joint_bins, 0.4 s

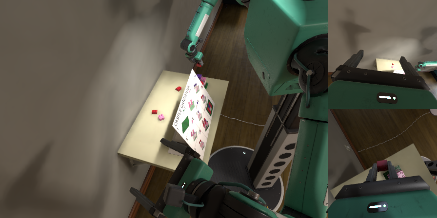R joints 41 80 -97 103 64 -69 -11, 235 -569 133, -42 -25 -87, -70 70 13, 31. L joints 20 42 29 114 -87 88 -7, 537 420 636, 65 -68 -34, -61 -73 30, 110. Torso joints 915. Base. Camera 491 637 1065, 1 -66 -75, -99 7 -8

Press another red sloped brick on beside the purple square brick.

125 136 134 137 152 130 174 46 128 128 128 128 128 128 128 255 128 128 128 128
